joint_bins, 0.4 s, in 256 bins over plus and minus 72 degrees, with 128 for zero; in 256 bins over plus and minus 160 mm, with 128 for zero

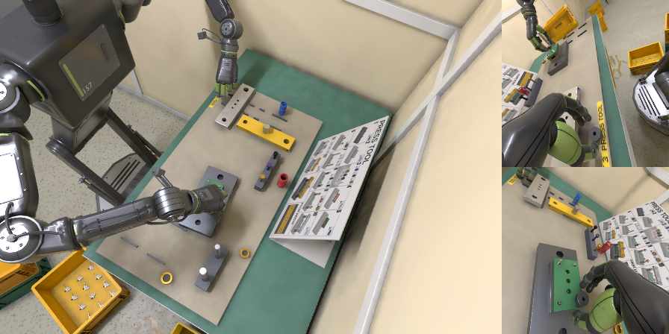R joints 72 45 -83 95 86 -50 -16, 507 -117 91, 0 -1 -100, 46 89 -1, 37, tips 15 21 124, 23 73 125, 6 73 125, -10 40 66, -22 39 59. L joints 58 93 -88 118 114 -40 -66, 303 328 45, 0 0 -100, -34 94 0, 36, tips 15 -21 125, 24 -72 126, 6 -72 125, -10 -40 66, -21 -39 60. Torso joints 474. Base. Camera 719 -380 972, -16 44 -88, 89 46 7

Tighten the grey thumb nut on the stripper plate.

127 110 137 93 163 89 41 100 128 128 128 128 128 128 128 128 128 128 128 128 128 128 128 128 128 128 128 128 128 128 96 128 128 128 128 128 128 128 128 128 128 128 128 128 128 128 128 128 128 128
